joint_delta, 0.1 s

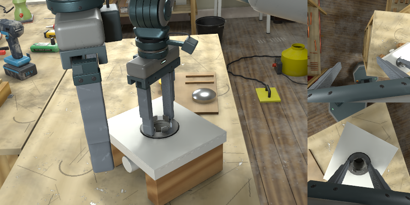R joints -67 137 56 108 -79 69 -75, 583 -258 129, 0 0 -100, 73 69 0, 67. L joints 112 11 -98 62 -70 96 -129, 710 52 331, 0 0 -100, 0 -100 0, 128. Torso joints 736. Base. Camera 695 496 613, -12 -86 -50, -98 18 -8

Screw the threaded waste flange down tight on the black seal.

R500500500500500500500480 B500500500
